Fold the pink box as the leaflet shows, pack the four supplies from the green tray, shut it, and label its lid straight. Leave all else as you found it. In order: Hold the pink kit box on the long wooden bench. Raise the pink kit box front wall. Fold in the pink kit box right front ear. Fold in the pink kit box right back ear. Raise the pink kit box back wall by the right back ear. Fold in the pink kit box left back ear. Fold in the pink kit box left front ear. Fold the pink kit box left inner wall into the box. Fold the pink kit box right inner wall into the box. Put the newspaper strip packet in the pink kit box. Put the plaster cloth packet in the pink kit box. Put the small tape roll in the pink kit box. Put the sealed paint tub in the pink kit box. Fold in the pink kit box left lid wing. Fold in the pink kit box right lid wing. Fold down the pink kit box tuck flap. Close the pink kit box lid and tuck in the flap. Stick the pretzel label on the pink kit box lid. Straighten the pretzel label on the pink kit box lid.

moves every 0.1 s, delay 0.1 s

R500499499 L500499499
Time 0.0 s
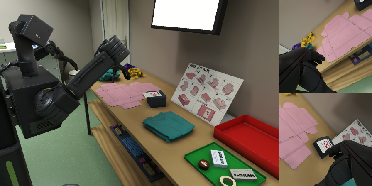C523 R471598526500600500577500564081t513490603i518589604m503590605r489590602l476588586e478538440 L377600578500600500423500436081t513510603i518411604m503410605r489410602l476412586e298589536

R500497498 L500497499
R500492498e500493501 L500491499e500492500
R500483498e500484501 L500483498e500484500
R500474498e500476501 L500474498e500475500
R499466498e499471500 L500466498e501471502
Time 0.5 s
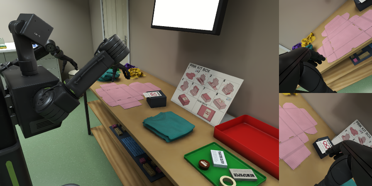C523 R471596526500600500577500564081t513490603i518589604m503590605r489590602l476588586e478536440 L377598578500600500423500436081t513510603i518411604m503410605r489410602l476412586e298588536

R499466499e499471500 L500466498e502470502
R500468499e499471501 L500467499e501471502
R500470499e500471501 L500469499e501470501
R500469499e500470501 L500468499e500470500
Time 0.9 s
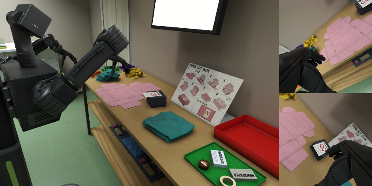C523 R471586526500600500577500564081t513490603i518589604m503590605r489590602l476588586e477528440 L377589578500600500423500436081t513510603i518411604m503410605r489410602l476412586e298579537

R500469498e500470501 L500468498e500469500
R500469498e500470501 L499469498e500470500
R500470498e500471501 L499470498e500470500
R500472499e500472502 L500472498e499471499
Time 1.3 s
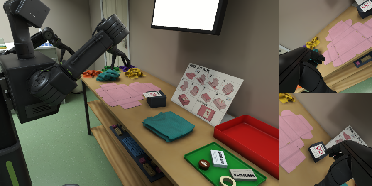C523 R471577526500600500577500564081t513490603i518589604m503590605r489590602l476588586e477518440 L378579578500600500423500436081t513510603i518411604m503410605r489410602l476412586e299569537

R500478499e501474502 L500478499e498473498
L500486499
hold
hold
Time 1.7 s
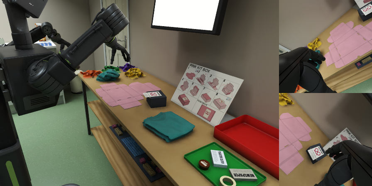C523 R471569526500600500577500564081t513490603i518589604m503590605r489590602l476588586e478510440 L377572578500600500423500436081t513510603i518411604m503410605r489410602l476412586e298561536

hold
hold
L500498498 B500502500
B502507498
B504515496
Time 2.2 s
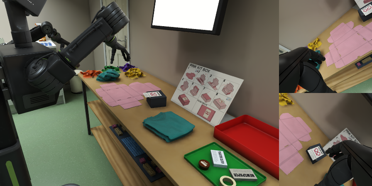C523 R471569526500600500577500564081t513490603i518589604m503590605r489590602l476588586e477509440 L377572578500600500423500436081t513510603i518411604m503410605r489410602l476412586e298560536

B506524494
B508533493
B510540491
B512546490
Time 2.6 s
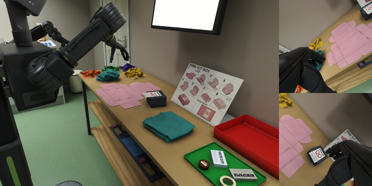C523 R469569533500600500578500563081t513490603i518589604m503590605r489590602l476588586e473509447 L376571586500600500422500437081t513510603i518411604m503410605r489410602l476412586e295560546

B514551489
B515556487
B516560486
R499499499 B516562486
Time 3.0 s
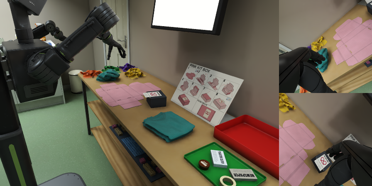C523 R463569550500600500580500560081t513490603i518589604m503590605r489590602l476588586e465509464 L372571606500600500420500440081t513510603i518411604m503410605r489410602l476412586e290560568

B516564486
B516564485
B517563485
B516561486
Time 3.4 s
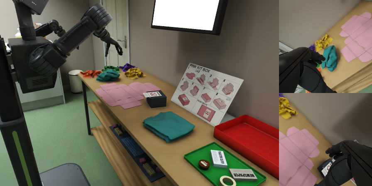C523 R456569571500600500582500557081t513490603i518589604m503590605r489590602l476588586e454509485 L367572631500600500418500443081t513510603i518411604m503410605r489410602l476412586e284560596

B515558487
B514554488
B513549489
B511543490
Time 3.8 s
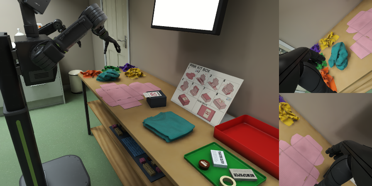C523 R451569591500600500584500554081t513490603i518589604m503590605r489590602l476588586e446509504 L364572655500600500416500446081t513510603i518411604m503410605r489410602l476412586e280560623

B509535492
B507528494
B505520495
B503512497
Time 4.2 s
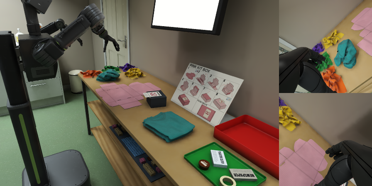C523 R447569604500600500586500551081t513490603i518589604m503590605r489590602l476588586e441509517 L363572669500600500414500448081t513510603i518411604m503410605r489410602l476412586e278560639

hold
hold
hold
hold
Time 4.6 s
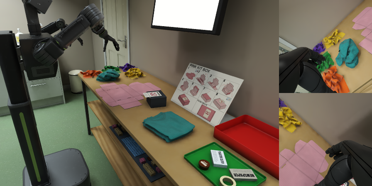C523 R447569606500600500586500551081t513490603i518589604m503590605r489590602l476588586e440509519 L363571672500600500414500449081t513510603i518411604m503410605r489410602l476412586e278560643

hold
hold
R497502499501500502500
R490509501504501508500
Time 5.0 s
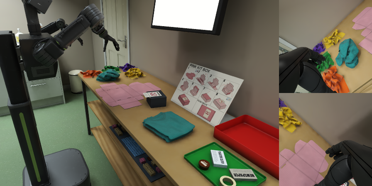C523 R447569606500600500586500551081t513490603i518589604m503590605r489590602l476588586e440509520 L363572672500600500414500449081t513510603i518411604m503410605r489410602l476412586e278560643

R477519505508503519500
R460530511514507532500e517524500
R442536515518512548500e523535498
R426535517521519563500e527546496
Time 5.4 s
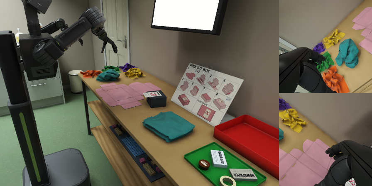C523 R441574608485599506586510549081t513490603i518589604m503590605r489590602l476588586e443513520 L363571672500600500414500449081t513510603i518411604m503410605r489410602l476412586e278560643

R415527517521527579500e531560492
R413510516518536593500e532572487
R422491515513545606500
R444475512504551618500
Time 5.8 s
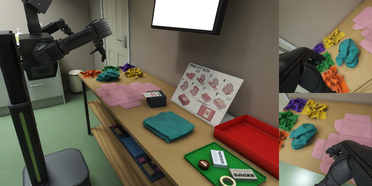C523 R415582614428560535570561537081t513490603i518589604m503590605r489590602l476588586e451528518 L363571672500600500414500449081t513510603i518411604m503410605r489410602l476412586e278560643

R476467507495556628500
R511472501487557635500
R544489492480556640500
R567517481477554642500e488600450
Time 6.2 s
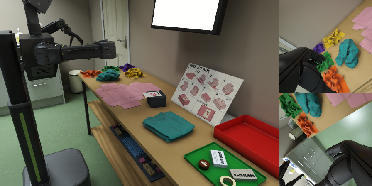C523 R402571619448466578472593522081t513490603i518589604m503590605r489590602l476588586e458555510 L363571672500600500414500449081t513510603i518411604m503410605r489410602l476412586e278560643

R577548468476553641500e478595445
R574576453478552636500e470583443
R560597439481553628500e464572442
R541608427482554616500e461559443
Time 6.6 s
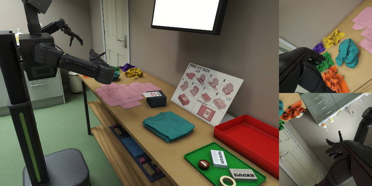C523 R427580613549492587413496548081t513490603i518589604m503590605r489590602l476588586e454583495 L363571672500600500414500449081t513510603i518411604m503410605r489410602l476412586e278560643

R521608420483553603500e460547446
R504600418483551588500e462535451
R491587421484547573500e466526457
R483570429484541558500
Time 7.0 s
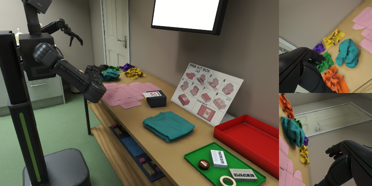C523 R438615590548573549493447585081t513490603i518589604m503590605r489590602l476588586e442599478 L363571672500600500414500449081t513510603i518411604m503410605r489410602l476412586e278560643

R481553441486533543500
R484536457489524530500
R489521473493515518500
hold
